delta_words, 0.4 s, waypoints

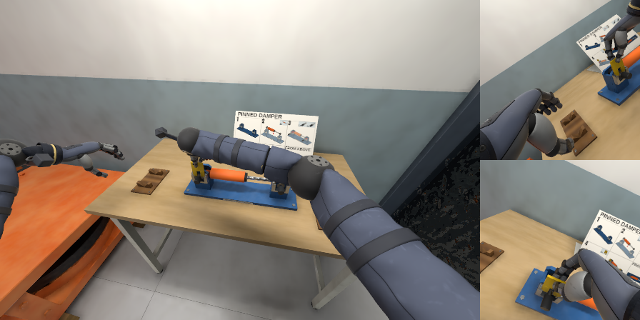R -173 396 504, -26 96 11, 22 -6 97, 0, tips 15 40 124, 23 54 126, 6 55 125, -10 42 56, -22 41 51. L -466 367 453, 25 93 25, -36 34 -87, 62, tips 15 -9 124, 21 -86 125, 4 -85 125, -13 -86 121, -27 -88 109. Head 1 37. Camera 569, 0 60 80, 100 0 0

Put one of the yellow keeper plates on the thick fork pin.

R down 11 near 2t502520492i498490496m500492496r500500500l501499501 L right 1 open 1t500500500i500499500m500500500r500500500l499500501 E502500
